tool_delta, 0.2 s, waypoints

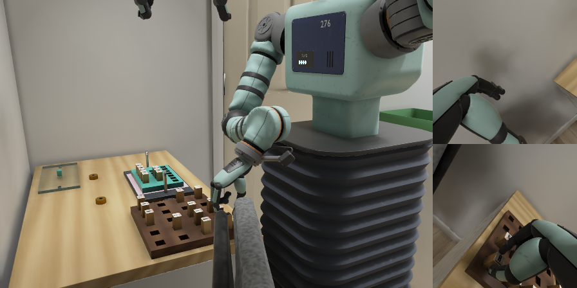R 20 316 642, 0 100 0, -93 0 -37, 11, tips 13 23 104, 13 56 106, 6 37 62. L -35 -51 425, 0 100 0, 92 0 40, 81, tips 13 10 103, 18 -89 104, 3 -90 105. Base. Camera 350, 0 25 97, 100 1 0

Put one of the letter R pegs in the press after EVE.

R500501511500500500494t500504500i500494500m500500500 L500500500500500500500 B500500500
